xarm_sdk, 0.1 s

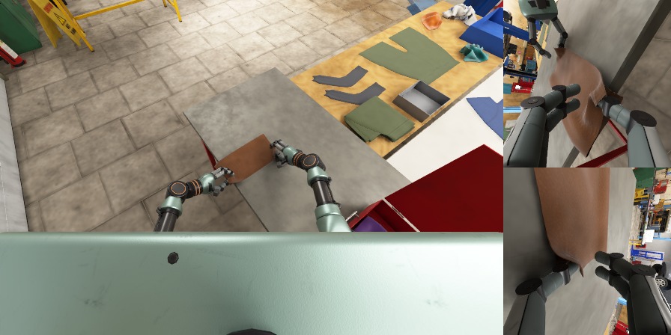R 587 -110 895, 66 51 -56, 44 34 83, 22, tips 0 -21 146, 12 18 146, -12 19 147. L 445 98 894, 50 -71 -50, -57 17 -80, 19, tips 0 19 146, 12 -17 147, -12 -17 147. Base. Head 0 63. Camera 116 0 1637, 45 0 -89, 0 -100 0
right.set_servo_cartesian([586.5, -110.2, 894.7, 123.8, 0.1, 127.8])
right.set_gripper_position(148)
right.move_thumb(0.0, -20.5, 145.5)
right.move_index(11.5, 18.4, 146.5)
right.move_middle(-11.5, 18.6, 146.5)
left.set_servo_cartesian([445.1, 98.0, 894.3, -121.9, -18.8, -133.5])
left.set_gripper_position(125)
left.move_thumb(0.0, 18.6, 145.8)
left.move_index(11.5, -17.0, 147.0)
left.move_middle(-11.5, -17.0, 146.7)
base.move(0.0, 0.0, 0.0)
head.move(0.0, 63.1)

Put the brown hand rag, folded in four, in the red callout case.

right.set_servo_cartesian([587.4, -109.1, 898.3, 123.8, 0.1, 127.8])
right.set_gripper_position(197)
right.move_thumb(0.0, -24.2, 145.6)
right.move_index(11.5, 23.0, 146.5)
right.move_middle(-11.5, 22.7, 146.6)
left.set_servo_cartesian([447.0, 97.1, 896.7, -122.0, -18.8, -133.5])
left.set_gripper_position(160)
left.move_thumb(0.0, 21.6, 146.0)
left.move_index(11.5, -20.3, 147.0)
left.move_middle(-11.5, -20.5, 146.8)
base.move(0.1, 0.1, 0.0)
head.move(-0.1, 63.0)
